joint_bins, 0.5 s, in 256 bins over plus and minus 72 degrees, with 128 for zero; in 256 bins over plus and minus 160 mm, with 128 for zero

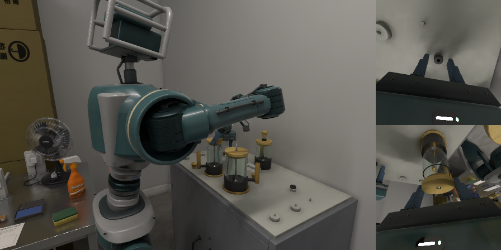R joints 98 6 -102 74 -48 69 107, 423 106 180, -35 41 -84, -76 -66 0, 73. L joints 89 28 -112 56 -78 70 -91, 598 255 40, 0 0 -100, 89 -45 0, 46. Torso joints 483. Base. Camera -146 -695 487, 46 86 -23, 88 -48 -2

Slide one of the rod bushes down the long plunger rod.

125 128 126 128 126 126 127 146 127 128 128 127 128 127 127 78 128 128 128 128
